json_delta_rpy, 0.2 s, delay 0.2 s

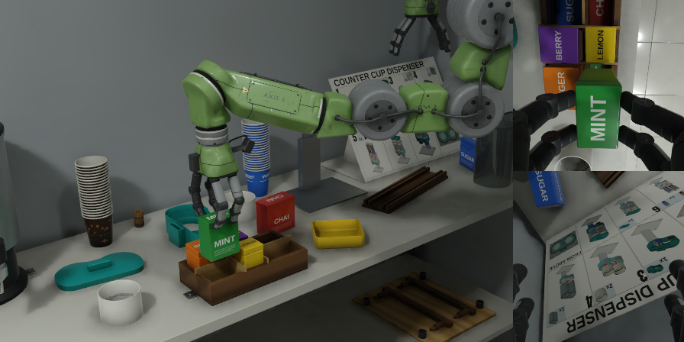R 654 -265 323, 0 0 -100, 46 89 0, 126, tips 18 -74 147, 18 74 147, -18 74 147, -18 -74 147. L 346 615 168, 1 -1 -100, -100 1 -1, 34, tips 19 25 146, 18 -26 146, -18 -26 146, -18 25 146. Base. Camera -715 1246 718, 77 -53 -35, -58 -82 -4

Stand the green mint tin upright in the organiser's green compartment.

{"left": {"position": {"x": -0.5, "y": -0.1, "z": -19.7}, "grip": 0.16}}
